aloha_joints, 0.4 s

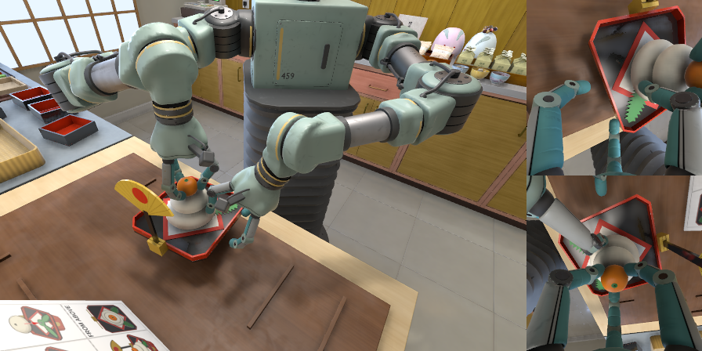R joints 71 55 -58 121 144 -141 -160, 416 -284 164, 0 0 -100, 13 -99 0, 33, tips 0 -24 145, 21 12 145, -22 13 146. L joints 87 -2 -96 78 -97 69 -52, 454 -199 100, -14 -45 -88, -27 -84 47, 78, tips 0 47 147, 41 -23 147, -41 -24 147. Torso joints 344. Base. Camera 816 -183 515, -77 10 -63, 8 100 5
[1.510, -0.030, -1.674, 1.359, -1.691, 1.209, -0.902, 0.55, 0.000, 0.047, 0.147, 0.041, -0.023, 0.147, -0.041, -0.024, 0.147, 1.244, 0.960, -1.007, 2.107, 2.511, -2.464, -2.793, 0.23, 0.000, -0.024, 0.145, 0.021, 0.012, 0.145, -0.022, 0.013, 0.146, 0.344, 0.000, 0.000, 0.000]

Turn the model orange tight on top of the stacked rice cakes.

[1.509, -0.032, -1.675, 1.359, -1.693, 1.208, -0.899, 0.56, 0.000, 0.048, 0.147, 0.041, -0.024, 0.147, -0.042, -0.024, 0.146, 1.254, 0.962, -1.009, 2.105, 2.519, -2.466, -2.792, 0.13, 0.000, 0.007, 0.126, -0.018, -0.010, 0.115, 0.017, -0.010, 0.115, 0.344, 0.000, 0.000, 0.000]
